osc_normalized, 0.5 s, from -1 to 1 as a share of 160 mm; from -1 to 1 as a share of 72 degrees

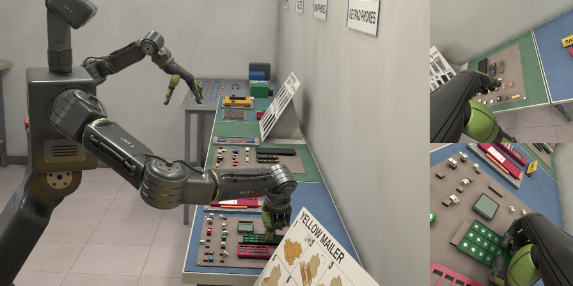R 508 -333 889, 0 0 -100, 37 93 0, 5, tips 18 32 107, 18 61 108, 6 43 68, -9 40 60, -20 39 55. L 448 304 1145, 0 0 -100, -100 0 0, 96, tips 15 12 123, 21 -106 124, 4 -106 125, -13 -107 122, -28 -104 102. Base. Camera -83 -1639 1505, 31 92 -24, 95 -31 3

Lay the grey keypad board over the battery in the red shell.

[-0.002, 0.057, 0.199, 0.000, 0.000, 0.000, 1.00, 0.000, 0.000, 0.000, 0.000, 0.000, 0.000, 0.000, 0.003, -0.019, -0.003, 0.003, -0.008, -0.004, 0.001, -0.014, 0.000, 0.000, 0.000, 0.000, 0.000, 0.000, -1.00, 0.000, 0.000, 0.000, 0.000, 0.000, 0.000, 0.000, 0.000, 0.000, 0.000, 0.000, 0.000, 0.000, 0.000, 0.000, 0.000, 0.000, 0.000]
